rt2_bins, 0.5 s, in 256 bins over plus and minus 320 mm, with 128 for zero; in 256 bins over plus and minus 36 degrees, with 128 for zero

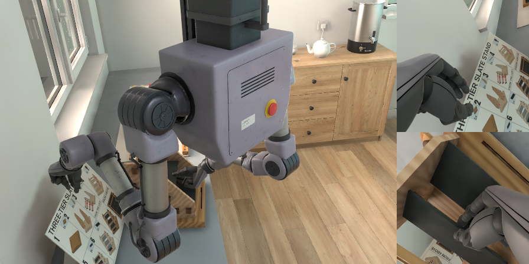R 428 -146 151, 73 68 0, 5 -5 -100, 0, tips 15 39 124, 21 53 126, 5 53 125, -12 43 56, -28 40 51. L 402 286 369, 7 2 -100, -100 0 -7, 17, tips 15 -31 124, 22 -63 125, 5 -62 125, -11 -40 66, -27 -38 59. Base. Camera -565 647 1083, 63 -59 -50, -71 -70 -6

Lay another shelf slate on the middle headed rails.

0 126 126 128 128 128 128 244 127 122 130 128 133 129 128 131 129 128 128 128 128 128 128 127 149 112 127 134 127 210 128 128 128 128 128 128 128 128 128 128 128 128 128 128 128 128 128 128
